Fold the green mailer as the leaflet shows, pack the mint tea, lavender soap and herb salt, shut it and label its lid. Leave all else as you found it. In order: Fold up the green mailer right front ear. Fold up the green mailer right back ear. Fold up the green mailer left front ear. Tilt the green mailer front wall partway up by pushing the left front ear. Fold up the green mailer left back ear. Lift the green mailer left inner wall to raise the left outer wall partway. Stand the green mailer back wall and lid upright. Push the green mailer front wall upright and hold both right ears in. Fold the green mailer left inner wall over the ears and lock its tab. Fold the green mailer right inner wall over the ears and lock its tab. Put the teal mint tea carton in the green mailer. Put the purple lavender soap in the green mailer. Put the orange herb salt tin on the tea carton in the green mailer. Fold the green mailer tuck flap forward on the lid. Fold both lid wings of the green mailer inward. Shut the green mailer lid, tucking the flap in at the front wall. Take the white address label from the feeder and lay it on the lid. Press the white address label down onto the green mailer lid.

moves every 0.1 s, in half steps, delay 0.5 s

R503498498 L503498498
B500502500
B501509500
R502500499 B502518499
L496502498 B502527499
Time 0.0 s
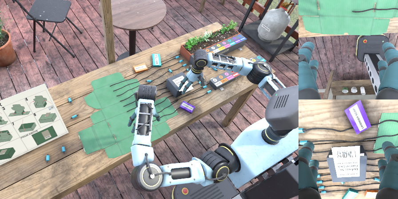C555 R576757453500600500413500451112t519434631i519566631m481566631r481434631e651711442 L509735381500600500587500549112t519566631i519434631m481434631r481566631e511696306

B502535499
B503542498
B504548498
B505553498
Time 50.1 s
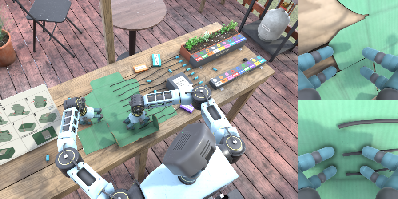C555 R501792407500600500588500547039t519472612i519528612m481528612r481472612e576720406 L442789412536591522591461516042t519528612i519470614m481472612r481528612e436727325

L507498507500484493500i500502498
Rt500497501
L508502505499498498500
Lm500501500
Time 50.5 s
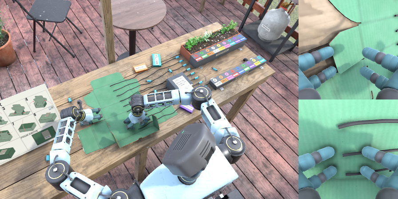C555 R501792407500600500589500546039t519472612i519528612m481528612r481472612e576720406 L443787413537583542585451520040t519528612i519471613m481472612r481528612e430730315

hold
Ri500501502 Li500500501m500501499
L506502506500492500500
L503500512502474499500
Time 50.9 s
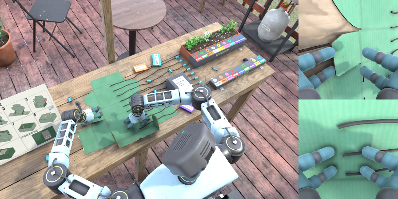C555 R501792407500600500589500546039t519472612i519528612m481528612r481472612e576720406 L443786414535580548580447530038t519528612i519473611m481472612r481528612e429730313

L501498516501458497500i500500501
L501494516500450493500
L499494517500452493500i500499501
L499498522503462493500
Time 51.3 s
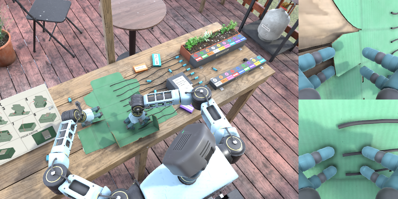C555 R501792407500600500589500546039t519472612i519528612m481528612r481472612e576720406 L443786414535580549579447531038t519528612i519473611m481472613r481528612e429730313

L499494522498476489500i500499501
L503478517489494479500m500501499
L517462515486510474500m500501499
L532452518491524478500
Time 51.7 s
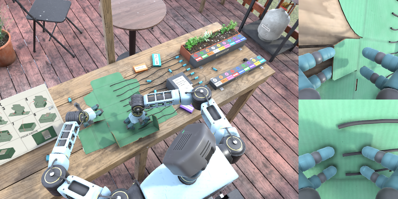C555 R501792407500600500589500546039t519472612i519528612m481528612r481472612e576720406 L443786417524579556569445548038t519528612i519473612m481472612r481528612e428729311

Ri500502502 L550452523498530485500
L565458528503530489500
L575472533505530492500
Rr500495503 L579492536502530496500
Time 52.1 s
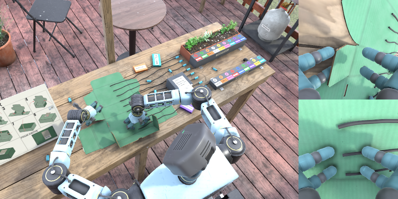C555 R501792407500600500589500546039t519472612i519528612m481528612r481472612e576720406 L442783420524579557557441558039t519528612i519472612m481472612r481528612e429728312

Rm500504503 L576510535500522500500
L569522535500510500500
L560548531
L549588526501498502500
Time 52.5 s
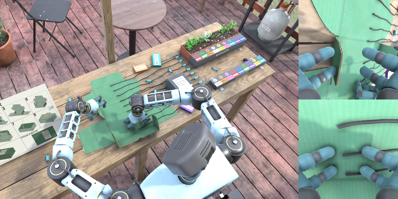C555 R501792407500600500589500546039t519472612i519528612m481528612r481472612e576720406 L451776423540577550560437549039t519528612i519472613m481472612r481528612e432728319

L530560514
L499468503499498498500m500499501
L469398484496500498500
L446388463496502500500e456444464
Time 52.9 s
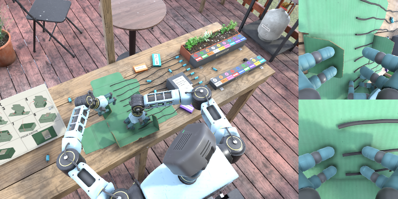C555 R501792407500600500589500546039t519472612i519528612m481528612r481472612e576720406 L464777429547576545565436541039t519528612i519472613m481473611r481528612e438729328

L432410441495504503500e450452451
L422426428496506505500
L421452415492512505500
L428492404486520508500
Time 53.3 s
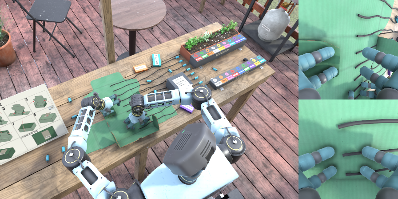C555 R501792407500600500589500546039t519472612i519528612m481528612r481472612e576720406 L468781432547576545564436542039t519528612i519472613m481474611r481528612e442732331

L435522397480526510500
L436532394479528508500
Rt500497502 L439534394480528510500
L445540393481528514500
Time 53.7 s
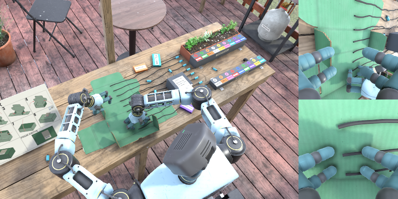C555 R501792407500600500589500546039t519472612i519528612m481528612r481472612e576720406 L456765421546578542567438542039t519528612i519472613m481473612r481528612e434724323

L453546390484526520500
L458546385488526519500
L462558394488526526500
Rt500497501 L466582415486528542500
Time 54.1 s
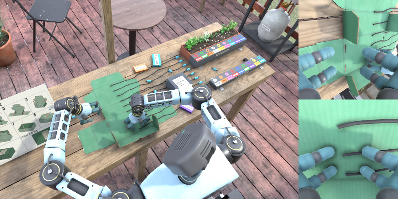C555 R501792407500600500589500546039t519472612i519528612m481528612r481472612e576720406 L445767404547584528575446537039t519528612i519472613m481473612r481528612e428722313

L474582448485524545500
L487556475
L496524490495506515500
hold
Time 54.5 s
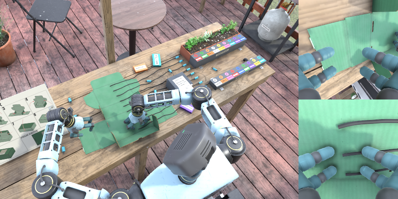C555 R501792407500600500589500546039t519472612i519528612m481528612r481472612e576720406 L436775384540590515586457529039t519528612i519472613m481473612r481528612e424722302

hold
hold
L501522502499500506500
L505538504497500511500
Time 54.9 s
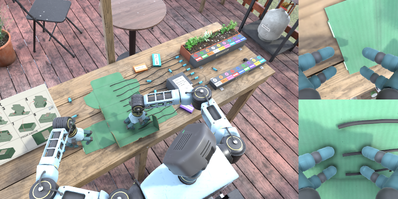C555 R501792407500600500589500546039t519472612i519528612m481528612r481472612e576720406 L432787375522597505595478520039t519528612i519472613m481473612r481528612e423723297

L518534510497500514500e504502521
L528512515
L522496512504500488500
L510488505512500466500
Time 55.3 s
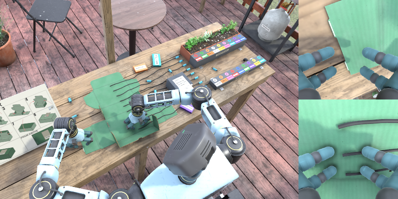C555 R501792407500600500589500546039t519472612i519528612m481528612r481472612e576720406 L432787375520598504596479519039t519528612i519472613m481473612r481528612e423723297

L504482502532500457500
L504480502547498459500i500501499
L505480504550492471500i500502498
L506484506542486481500
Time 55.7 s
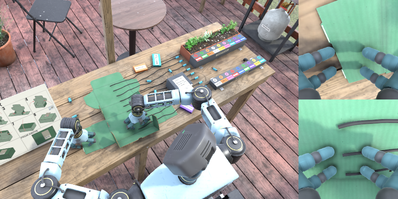C555 R501792407500600500589500547039t519472612i519528612m481528612r481472612e576720406 L434792376514599503597486520039t519528612i519472612m481473612r481528612e424723299

L508490509529480489500i500504497
L509496511518474491500i500504496
L508498514511468491500
L508498514505468490500i500504497
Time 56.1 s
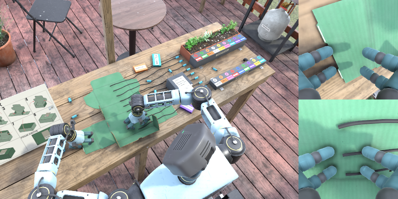C555 R501792407500600500589500547039t519472612i519528612m481528612r481472612e576720406 L435789377536591522591461515042t519528612i519469614m481472612r481528612e423724292

L509496511502478492500
hold
L509500506i500501499
hold
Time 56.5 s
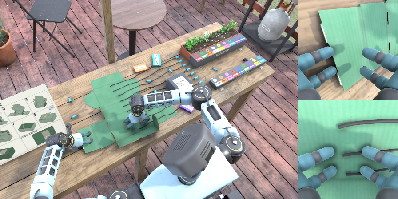C555 R501792407500600500589500546039t519472612i519528612m481528612r481472612e576720406 L435787378537583542585452520040t519528612i519471613m481472612r481528612e423724282

L508502505499500498500
hold
Li500500501
L508500505500498500500
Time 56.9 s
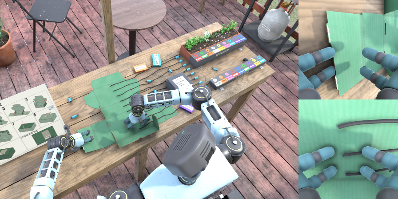C555 R501792407500600500589500546039t519472612i519528612m481528612r481472612e576720406 L435786379535581548580448530038t519528612i519473611m481472612r481528612e423724279

L505498508502482499500
L502498511502464496500i500500501m500501499
L497498514501450494500
L497496514500446493500i500499501
L507488515499460494500m500501499
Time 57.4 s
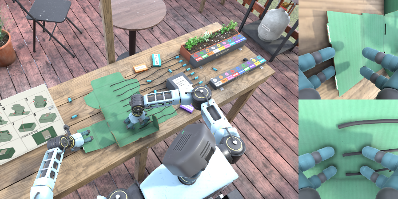C555 R501792407500600500589500546039t519472612i519528612m481528612r481472612e576720406 L435786379535581548580448530038t519528612i519473611m481472612r481528612e423724279

Rt500498501 L517476513496480493500m500501499
L523464507488504484500
L527452505482522471500
L531438504483534458500
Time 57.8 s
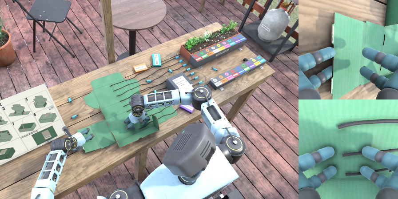C555 R501792407500600500589500546039t519472612i519528612m481528612r481472612e576720406 L435786381525580555570446546038t519528612i519473612m481472612r481528612e423723277

L541424505489540453500m500500501
L563418503502544461500
L581420501509544473500e499494524
L588430513511538484500
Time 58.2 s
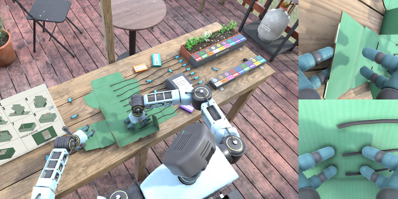C555 R501792407500600500589500547039t519472612i519528612m481528612r481472612e576720406 L437782382525580554561444555039t519528612i519472612m481473611r481528612e423722277

L586438531509530487500m500501499
L581450539505518490500
L580460542505506490500
L598486554506500487500
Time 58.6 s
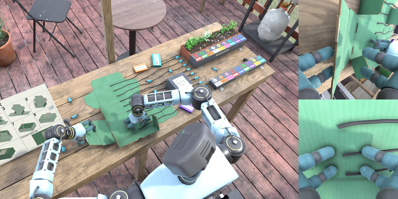C555 R501792407500600500589500547039t519472612i519528612m481528612r481472612e576720406 L446769382555573541558431544039t519528612i519472612m481472613r481528612e423723284

Ri500501501 L604502557508498486500
L540470515499500498500
L459424469492500514500
L414418488493496523500
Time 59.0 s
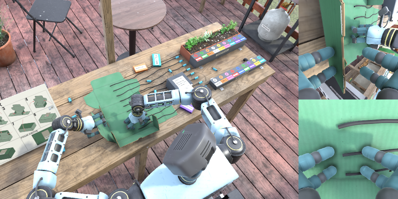C555 R501792407500600500589500547039t519472612i519528612m481528612r481472612e576720406 L461758387566566534559425530039t519528612i519472612m481472612r481528612e423722291

L414448544500492523500e503464536
L427480595508488521500
L433496615513486520500
L438506619514484519500
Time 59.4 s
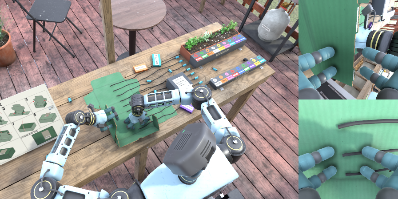C555 R501792407500600500589500547039t519472612i519528612m481528612r481472612e576720406 L473754393569563535556422529039t519528612i519472612m481472612r481528612e424724299

L446516621516484521500
L473542616517484520500
L502568609518486522500
Ri500501502 L524586603518486522500
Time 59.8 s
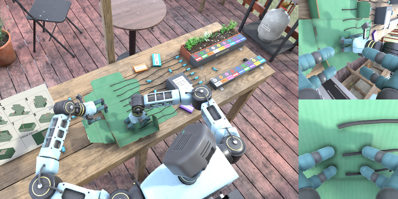C555 R501792407500600500589500547039t519472612i519528612m481528612r481472612e576720406 L458745400559571539564430531039t519528612i519472612m481473612r481528612e424718302

L529590602520486521500
L507588602515490517500
L485584592
L478562563
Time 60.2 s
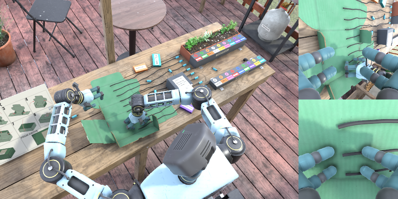C555 R501792407500600500589500547039t519472612i519528612m481528612r481472612e576720406 L450749421547573549569434531039t519528612i519472612m481473612r481528612e429718316

L486536530
hold
Rm500504504
hold
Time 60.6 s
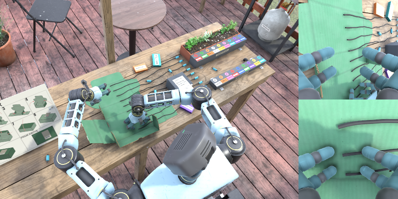C555 R501792407500600500589500547039t519472612i519528612m481528612r481472612e576720406 L453764438537572558574439529039t519528612i519472612m481473612r481528612e437723328

hold
hold
L500502500
Rr500496502
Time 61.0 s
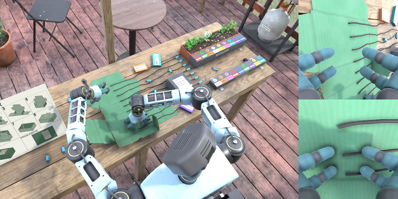C555 R501792407500600500589500547039t519472612i519528612m481528612r481472612e576720406 L451770444536572559574439529039t519528612i519472612m481473612r481528612e446725337

L500502500
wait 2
L503534501
L507560500
Rt500499500i500501501 L513558487499500498500
Rm500504503 L518528472
L519488459506498506500
L522460456515500512500
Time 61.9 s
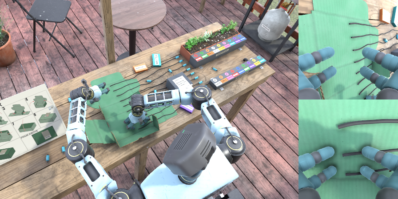C555 R501792407500600500588500547039t519472612i519528612m481528612r481472612e576720406 L451770444535572560574440529039t519528612i519472612m481473612r481528612e446725337

L527448452522500517500
L533450444525502517500
L540458432526500519500e446470421
L544466423526500519500e451470415
